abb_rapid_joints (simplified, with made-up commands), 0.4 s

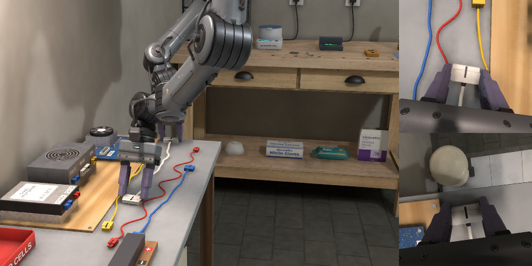R joints 32 15 -86 64 -60 -58 32, 313 -152 13, 5 -34 -94, -99 -14 0, 46. L joints -3 25 -53 80 28 -79 -66, 274 276 18, 2 47 -88, 100 -4 0, 46. Torso joints 703. Base. Camera -165 1339 562, 24 -92 -33, -97 -25 0
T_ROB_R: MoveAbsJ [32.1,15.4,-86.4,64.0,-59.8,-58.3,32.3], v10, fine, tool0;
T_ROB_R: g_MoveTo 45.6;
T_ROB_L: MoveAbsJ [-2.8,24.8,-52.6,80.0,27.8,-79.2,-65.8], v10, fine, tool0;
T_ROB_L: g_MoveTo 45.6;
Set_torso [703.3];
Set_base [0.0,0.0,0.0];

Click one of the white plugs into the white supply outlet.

T_ROB_R: MoveAbsJ [31.3,21.3,-82.3,76.6,-65.2,-59.6,37.5], v150, fine, tool0;
T_ROB_R: g_MoveTo 36.2;
T_ROB_L: MoveAbsJ [-1.5,30.1,-57.1,89.0,28.2,-83.6,-67.2], v100, fine, tool0;
T_ROB_L: g_MoveTo 35.9;
Set_base [-0.1,0.1,0.0];
